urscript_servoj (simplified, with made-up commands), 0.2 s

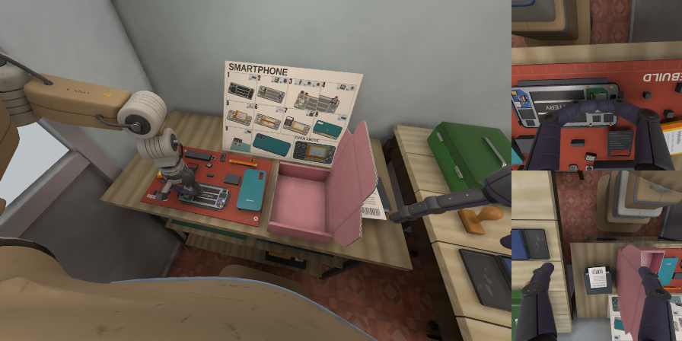R joints 147 39 -107 137 -70 43 100, 253 -239 276, 0 0 -100, 0 100 0, 126, tips 0 -74 146, 0 74 147. L joints 94 46 -114 117 -68 -9 71, 325 301 12, 1 0 -100, -4 100 0, 0, tips 0 8 129, 0 -5 129. Torso joints 482. Base. Camera 93 18 543, 58 15 -80, 25 -97 0
right: servoj([2.5740, 0.6781, -1.8624, 2.3954, -1.2285, 0.7560, 1.7380])
right: rq_move(0)
right: set_thumb([0.000, -0.074, 0.146])
right: set_index([0.000, 0.074, 0.147])
left: servoj([1.6366, 0.8040, -1.9957, 2.0377, -1.1940, -0.1595, 1.2372])
left: rq_move(255)
left: set_thumb([0.000, 0.008, 0.129])
left: set_index([0.000, -0.005, 0.129])
set_torso([0.482])
set_base([0.000, 0.000, 0.0000])

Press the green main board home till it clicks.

right: servoj([2.5735, 0.6764, -1.8644, 2.3897, -1.2311, 0.7568, 1.7319])
left: servoj([1.6020, 0.7968, -2.0051, 2.0093, -1.1691, -0.1806, 1.2140])
left: set_thumb([0.000, -0.001, 0.124])
left: set_index([0.000, 0.010, 0.120])
set_base([0.000, 0.000, -0.0002])
